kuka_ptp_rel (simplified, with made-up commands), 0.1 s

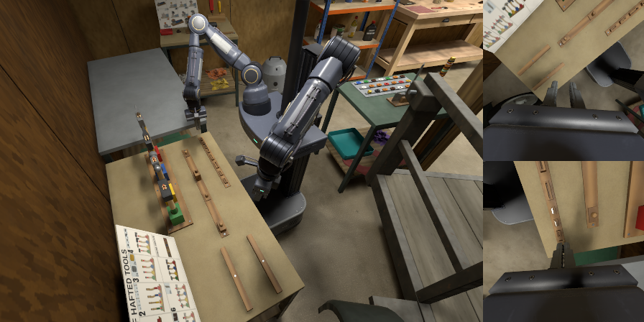R joints 33 43 29 120 -71 41 -31, 382 -245 877, 0 0 -100, 99 -12 0, 2. L joints 37 7 5 101 -9 59 -74, 375 427 1085, 12 -12 -99, -71 -71 0, 23. Torso joints 595. Base. Camera 622 800 1746, -30 -60 -74, -89 45 -1

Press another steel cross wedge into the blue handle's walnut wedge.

R: PTP_REL {A1 -1.70, A2 -1.15, A3 1.29, A4 -2.04, A5 3.83, A6 2.59, A7 1.78}
R: GRIP(0.0)
